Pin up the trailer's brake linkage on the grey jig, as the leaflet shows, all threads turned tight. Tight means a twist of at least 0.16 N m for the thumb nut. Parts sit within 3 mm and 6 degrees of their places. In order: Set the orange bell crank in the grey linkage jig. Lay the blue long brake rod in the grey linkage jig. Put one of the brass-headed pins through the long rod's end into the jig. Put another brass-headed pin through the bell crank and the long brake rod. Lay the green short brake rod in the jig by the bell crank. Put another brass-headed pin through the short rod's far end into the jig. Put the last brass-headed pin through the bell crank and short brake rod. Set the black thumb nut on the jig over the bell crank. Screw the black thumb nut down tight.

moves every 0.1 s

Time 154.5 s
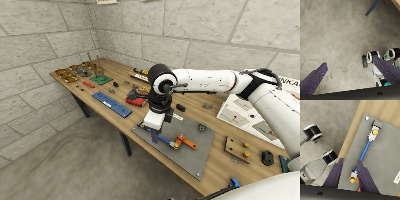C541 R513597305500600500538500592037e586541316 L395553264500600500596500530128e374519200

B500500575
B500500577
B500500578
B500500576
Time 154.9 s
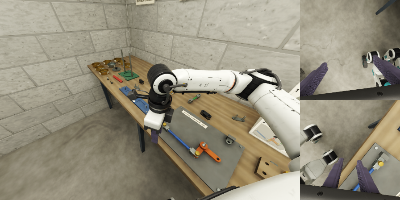C541 R513597305500600500538500592037e589541314 L395553264500600500596500530128e374519204

B500500572
L500500500 B500500567
B500500561
B500500553
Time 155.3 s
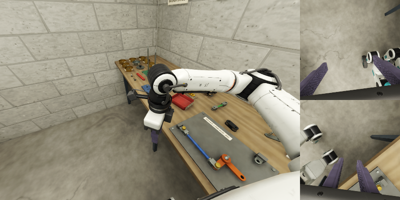C541 R513597305500600500538500592037e588541315 L395553264500600500596500530128e374519203

B500500543
R501500500 B500500533
L501500501 B500500523
B500500512
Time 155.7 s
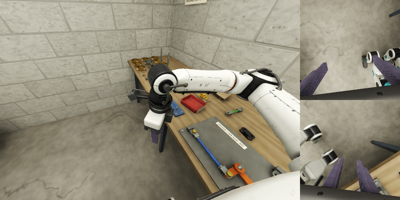C541 R513597305500600500538500592037e587541316 L395553264500600500596500530128e374519201

R501500500 L501500501
R501500500500501500500
hold
hold
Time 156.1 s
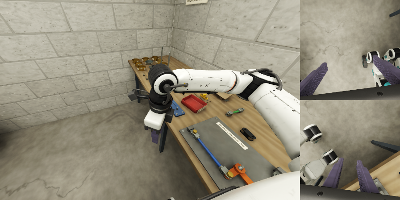C541 R513597305500600500539500592037e586540316 L395553264500600500596500530128e374519201

R502500501500501500500
R516500507500508500500
R532500513500517500500
R546500519500525500500
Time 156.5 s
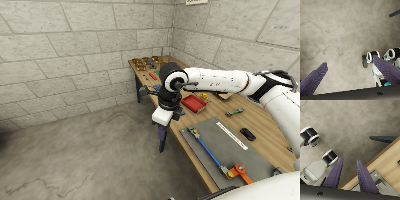C541 R522597309500600500555500584037e594541313 L395553264500600500596500530128e374519201

R555500523500530500500
R560500525500532500500
R560501525500532499500
R560500525500532499500
